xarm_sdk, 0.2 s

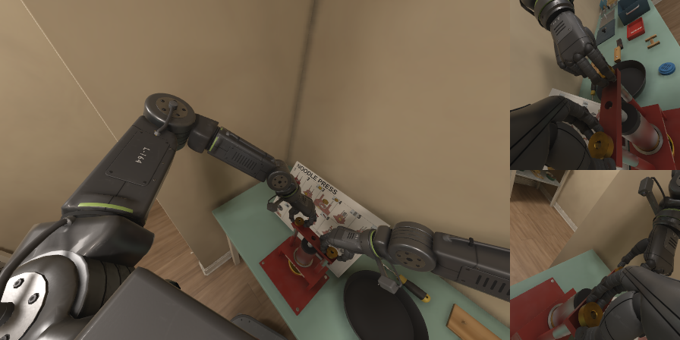R 388 -95 287, -1 -1 -100, 24 97 -1, 28, tips 14 19 105, 20 60 106, 5 60 105, -8 35 47, -18 35 43. L 449 16 286, 0 2 -100, -10 100 2, 30, tips 14 -18 105, 20 -60 106, 5 -60 106, -8 -36 47, -18 -35 43. Base. Camera 129 34 803, 65 29 -70, 41 -91 0
right.set_servo_cartesian([388.0, -94.8, 286.9, -179.5, -0.4, 166.2])
right.set_gripper_position(301)
right.move_thumb(13.8, 19.2, 104.9)
right.move_index(19.9, 60.2, 105.6)
right.move_middle(5.2, 60.3, 105.2)
right.move_ring(-8.2, 35.1, 47.0)
right.move_little(-18.3, 34.9, 42.6)
left.set_servo_cartesian([449.1, 16.3, 286.2, 178.9, 0.2, -174.4])
left.set_gripper_position(313)
left.move_thumb(14.2, -17.7, 104.5)
left.move_index(19.9, -59.8, 105.6)
left.move_middle(4.7, -60.2, 105.9)
left.move_ring(-8.3, -35.8, 47.2)
left.move_little(-18.3, -35.2, 43.0)
base.move(0.0, 0.0, 0.0)

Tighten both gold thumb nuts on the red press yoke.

right.set_servo_cartesian([390.4, -93.8, 288.9, -180.3, -0.1, 177.4])
right.set_gripper_position(297)
right.move_thumb(13.8, 19.0, 104.9)
right.move_index(19.9, 59.9, 105.5)
right.move_middle(5.3, 59.5, 105.3)
right.move_ring(-8.4, 35.6, 46.6)
right.move_little(-18.0, 34.9, 42.6)
left.set_servo_cartesian([448.5, 15.8, 287.9, 179.6, -0.4, -162.8])
left.set_gripper_position(311)
left.move_thumb(14.2, -17.8, 104.0)
left.move_index(19.8, -59.3, 105.5)
left.move_middle(4.8, -59.7, 105.9)
left.move_ring(-8.3, -35.8, 47.6)
left.move_little(-17.8, -33.6, 45.0)
base.move(0.0, 0.1, 0.0)
